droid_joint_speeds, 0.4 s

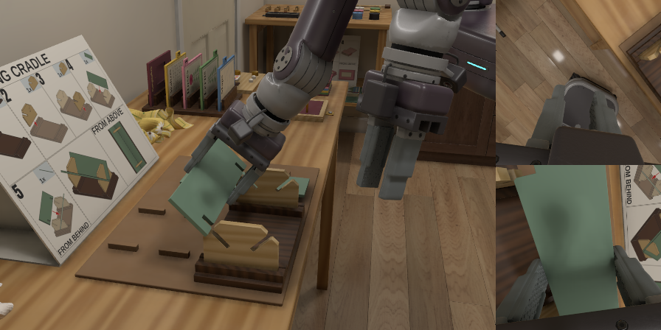R joints -34 25 85 37 108 -31 29, 500 -28 114, 55 -22 -81, 75 -30 59, 71. L joints -5 26 12 145 27 -17 -5, 325 199 203, 22 12 -97, 31 -95 -5, 30. Torso joints 804. Base. Camera 567 754 487, -14 -90 -41, -99 15 0

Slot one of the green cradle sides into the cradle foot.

[-0.06, 0.09, 0.01, -0.01, -0.10, -0.02, 0.18, 0.35, 0.00, 0.01, 0.01, -0.01, -0.01, -0.01, 0.02, 0.68, 0.003, 0.000, 0.000, 0.000]
